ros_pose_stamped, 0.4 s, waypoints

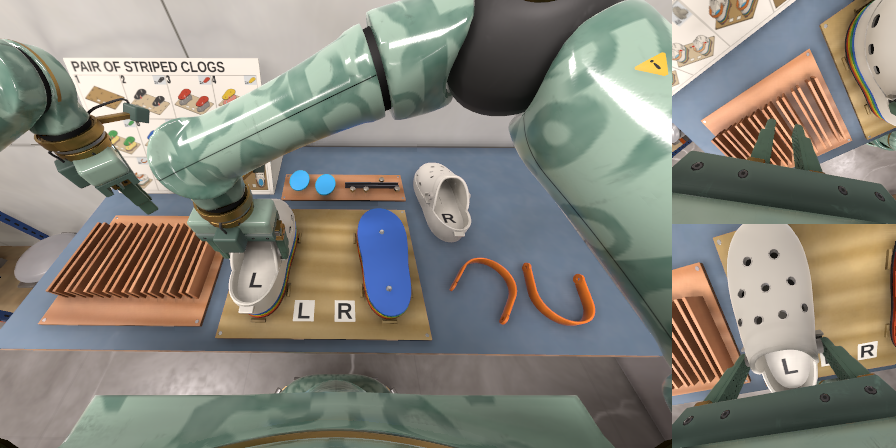R 373 147 94, 0 1 -100, 0 -100 -1, 96. L 455 360 136, 0 0 -100, -71 -71 0, 24. Base. Head 0 55. Camera 178 0 458, 57 0 -82, 0 -100 0
right_pose: {position: {x: 0.3727, y: 0.1470, z: 0.0936}, orientation: {x: -1.000, y: 0.000, z: 0.000, w: 0.004}}
right_gripper: {position: 0.0956}
left_pose: {position: {x: 0.4546, y: 0.3598, z: 0.1359}, orientation: {x: 0.923, y: -0.384, z: -0.001, w: 0.000}}
left_gripper: {position: 0.0244}
base: {forward: 0.0000, left: 0.0000, turn_left: 0.000}
head: {pan: 0.001, tilt: 0.960}

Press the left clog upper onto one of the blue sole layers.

right_pose: {position: {x: 0.3725, y: 0.1469, z: 0.0763}, orientation: {x: -1.000, y: 0.002, z: 0.000, w: 0.004}}
right_gripper: {position: 0.0896}
left_pose: {position: {x: 0.4551, y: 0.3598, z: 0.1353}, orientation: {x: 0.924, y: -0.384, z: -0.002, w: 0.002}}
base: {forward: 0.0000, left: -0.0003, turn_left: 0.000}
head: {pan: 0.004, tilt: 0.959}
